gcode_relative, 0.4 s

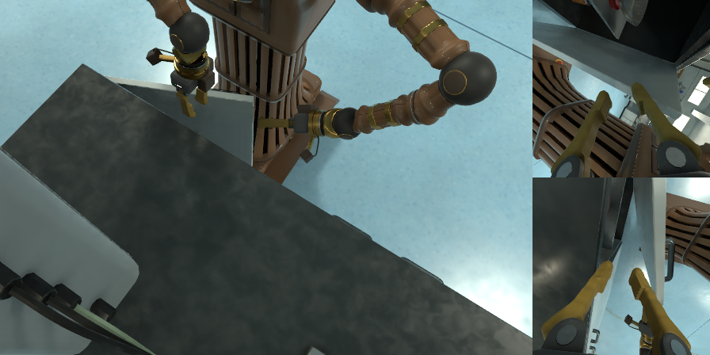R 402 71 410, 12 1 -99, -99 2 -12, 28. L 283 197 269, 27 -85 -45, 63 -20 75, 34. Camera 769 454 1271, -33 -17 -93, -54 84 4

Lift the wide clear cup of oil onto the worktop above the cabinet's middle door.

T2 G91 G1 X34.5 Y8.3 Z-25.1 A31.2 B-17.7 C-29.3 S33.7
